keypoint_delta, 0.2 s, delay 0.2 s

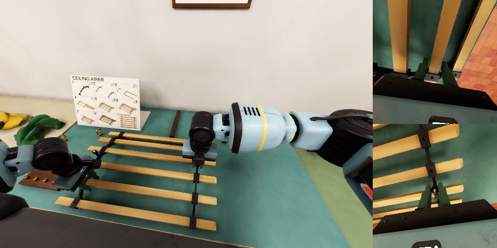R 45 456 242, 0 100 -1, 99 0 -13, 17. L -377 512 194, 1 100 -1, -14 -1 -99, 34. Base. Head 8 44. Camera 562, 0 69 72, 100 0 0

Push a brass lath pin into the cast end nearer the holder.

R499500503516499498482499502 L500500500500500499500500499 E501500
